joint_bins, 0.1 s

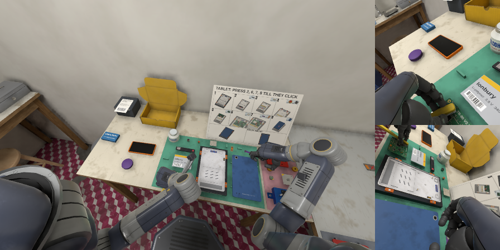R joints 15 19 13 97 36 -113 -78, 418 -249 110, 0 0 -100, 42 91 0, 17, tips 17 24 107, 17 69 108, 6 43 74, -10 40 66, -21 39 60. L joints -42 -8 -5 106 -40 -106 122, 326 132 30, 25 -6 -97, -21 -98 0, 8, tips 15 -34 124, 24 -56 125, 6 -57 125, -10 -43 56, -22 -42 51. Torso joints 644. Base. Camera 106 13 697, 62 11 -78, 18 -98 0

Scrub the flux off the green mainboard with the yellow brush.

128 128 128 128 128 128 128 46 128 128 128 128 128 128 128 128 128 128 128 128 128 128 128 126 126 124 129 128 125 133 0 128 128 128 128 128 128 128 128 128 128 128 128 128 128 128 128 128 128 128
